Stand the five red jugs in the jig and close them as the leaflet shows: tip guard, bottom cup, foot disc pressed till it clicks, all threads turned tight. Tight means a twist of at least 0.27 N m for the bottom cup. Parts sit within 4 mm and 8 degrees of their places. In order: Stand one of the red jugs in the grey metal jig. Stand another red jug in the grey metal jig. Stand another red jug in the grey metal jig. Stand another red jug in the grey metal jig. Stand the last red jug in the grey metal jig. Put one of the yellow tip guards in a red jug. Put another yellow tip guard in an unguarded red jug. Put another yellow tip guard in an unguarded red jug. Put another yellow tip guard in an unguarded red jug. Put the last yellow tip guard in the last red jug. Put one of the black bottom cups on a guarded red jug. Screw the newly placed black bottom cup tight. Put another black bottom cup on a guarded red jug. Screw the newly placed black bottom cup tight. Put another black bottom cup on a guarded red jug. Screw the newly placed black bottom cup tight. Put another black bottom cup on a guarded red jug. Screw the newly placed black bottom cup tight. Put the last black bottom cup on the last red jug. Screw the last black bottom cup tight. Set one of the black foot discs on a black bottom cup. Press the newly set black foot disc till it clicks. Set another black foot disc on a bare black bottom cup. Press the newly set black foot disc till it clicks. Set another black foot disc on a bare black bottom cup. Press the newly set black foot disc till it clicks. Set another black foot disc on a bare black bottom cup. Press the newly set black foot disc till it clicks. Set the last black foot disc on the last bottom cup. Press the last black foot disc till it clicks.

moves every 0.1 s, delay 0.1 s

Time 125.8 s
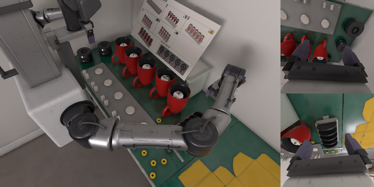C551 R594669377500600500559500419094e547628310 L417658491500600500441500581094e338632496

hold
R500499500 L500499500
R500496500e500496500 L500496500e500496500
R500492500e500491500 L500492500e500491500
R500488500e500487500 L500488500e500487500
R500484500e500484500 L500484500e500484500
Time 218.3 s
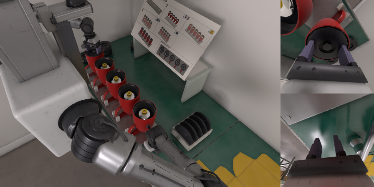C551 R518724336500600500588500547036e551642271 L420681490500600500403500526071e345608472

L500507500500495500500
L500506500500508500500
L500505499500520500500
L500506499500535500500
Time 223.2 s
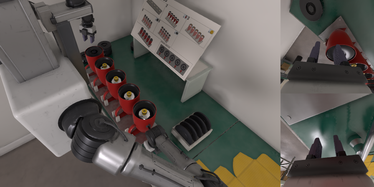C551 R518724336500600500588500547036e551642271 L409675512486599496598513486032e348610474

L487524521507454509500
L488529518509454509500
L489532515510455509500
L489534514511455510500
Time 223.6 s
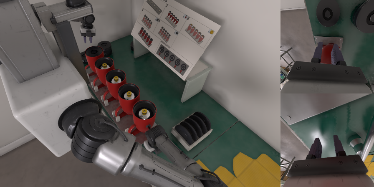C551 R518724336500600500588500547036e551642271 L403685521477597494582523552028e353618476

L489534514512455510500
L489534514513456510500
L489533514513457510500
L490532513514458510500e519522504
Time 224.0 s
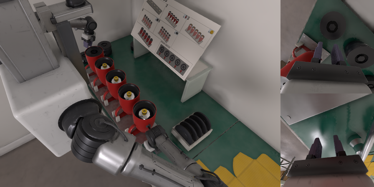C551 R518724336500600500588500547036e551642271 L399698526469595492536520591028e357626478

L491529512514462509500
L494521509511472507500
L496514505507483505500
L498506503504492502500
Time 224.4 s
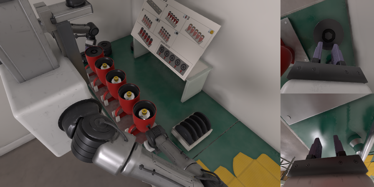C551 R518724336500600500588500547036e551642271 L395710531462592489482504598028e365634479

hold
L500500500500500500500
L500500500
hold
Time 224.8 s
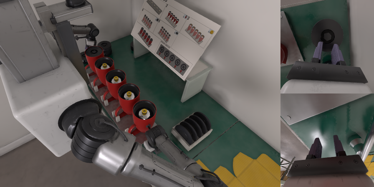C551 R518724336500600500588500547036e551642271 L394712532461591490475500597028e366636479

L499500500
L497502499
L493505498
L485510496
L480513495500499500500
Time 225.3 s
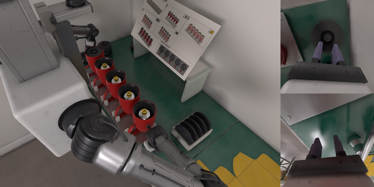C551 R518724336500600500588500547036e551642271 L392713531461591490475500597028e364635478

L480514495
L485513496
L492511498
L498508499
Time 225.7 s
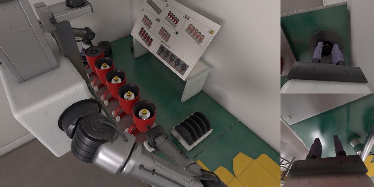C551 R518724336500600500588500547036e551642271 L385718529461591489474500597028e362635477

L500506500
L500504500500500500472
hold
L500503499
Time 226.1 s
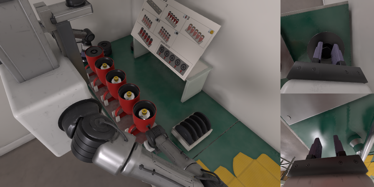C551 R518724336500600500588500547036e551642271 L385720529461591489474500597028e362636477

hold
hold
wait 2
L500500498
L500493497500498500500
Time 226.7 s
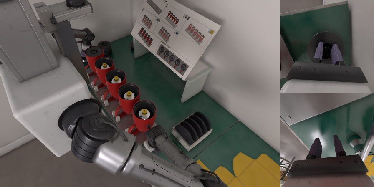C551 R518724336500600500588500547036e551642271 L385720529461592490474500597024e362636477

L503475492502492499500
L506457487504484497500
L509445483505478496500
L510440480505475496500
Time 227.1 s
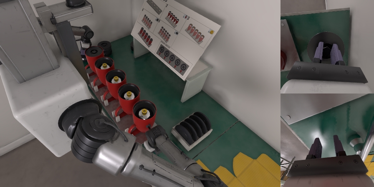C551 R518724336500600500588500547036e551642270 L386711526464593488463497593024e357629477

L511438478505474496500
L511439478504474496500
L513441477503474496500
L515445475503474496500
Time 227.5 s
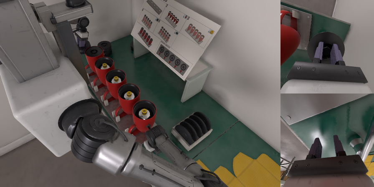C551 R518724336500600500588500547036e551642271 L390685517475596485432494573024e347609473

L520454471502474496500
L525465467501473497500e489485490
L533478461500473497500e493495494
L539488456500473497500
